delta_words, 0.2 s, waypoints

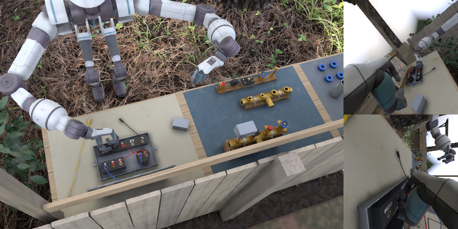R -217 1659 613, 48 68 -56, 73 4 68, 0, tips 24 43 134, 27 69 137, 9 56 79. L 226 1427 907, -28 88 -38, 66 46 59, 13, tips 24 -35 133, 26 -81 135, 8 -54 93. Base. Camera 1701, 6 89 45, 100 -6 0

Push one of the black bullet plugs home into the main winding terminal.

R right 1 up 3 tipaway 0 open 1t500498500i500501500m500500500 L left 54 down 22 near 18 tipaway 4 tipleft 1 open 1t501500500i500500500m500500500
